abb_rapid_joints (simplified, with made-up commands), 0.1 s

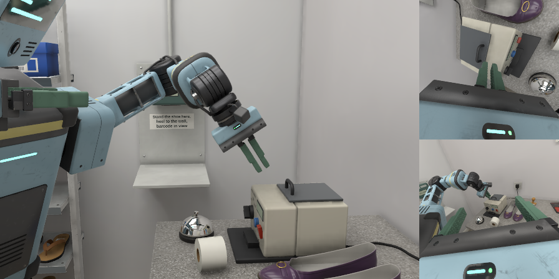R joints 89 24 -26 141 -112 68 30, 354 -4 378, 34 94 -7, 94 -34 1, 110. L joints 3 114 32 122 -98 78 -9, 474 427 198, 45 29 -84, -69 -49 -54, 9. Torso joints 430. Camera 849 -407 433, -51 84 -19, 85 52 0
T_ROB_R: MoveAbsJ [89.3,24.1,-26.1,141.0,-112.1,67.7,30.3], v10, fine, tool0;
T_ROB_R: g_MoveTo 110.0;
T_ROB_L: MoveAbsJ [3.2,113.8,32.0,122.0,-98.3,78.5,-8.6], v10, fine, tool0;
T_ROB_L: g_MoveTo 8.7;
Set_torso [429.8];

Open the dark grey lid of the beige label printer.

T_ROB_R: MoveAbsJ [89.3,24.1,-26.1,141.0,-112.0,67.7,30.3], v10, fine, tool0;
T_ROB_L: MoveAbsJ [0.3,114.0,30.3,120.9,-101.8,75.8,-8.1], v200, fine, tool0;
T_ROB_L: g_MoveTo 9.3;
